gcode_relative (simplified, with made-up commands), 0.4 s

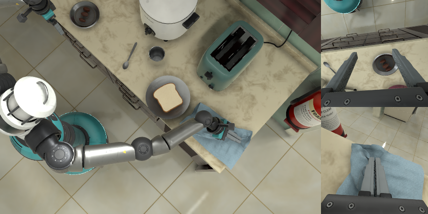R 582 -595 819, 33 -72 -61, -90 -43 2, 2. L 334 266 989, 0 0 -100, 0 100 0, 80. Camera 239 -454 2188, 14 14 -98, 72 -69 1

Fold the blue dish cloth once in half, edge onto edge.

T1 G91 G1 X-9.3 Y-4.4 Z18.5 A0.0 B0.0 C0.0 S0.0
